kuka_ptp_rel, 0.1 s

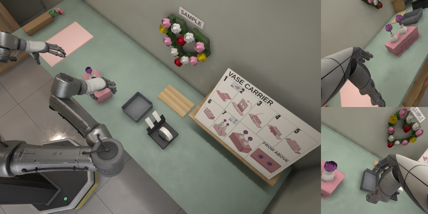R joints 58 71 -70 143 37 -97 106, 535 -267 1019, 4 -6 -100, 93 -37 6, 69, tips 12 8 134, 25 94 135, 7 94 135, -11 94 131. L joints 27 50 -41 133 35 -70 34, 547 156 943, 8 -6 -99, -81 57 -10, 104, tips 8 19 130, 26 -127 128, 6 -132 132, -14 -129 126. Torso joints 761. Base. Camera 298 -764 1930, 33 23 -91, 57 -82 0

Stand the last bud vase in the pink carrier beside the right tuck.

END
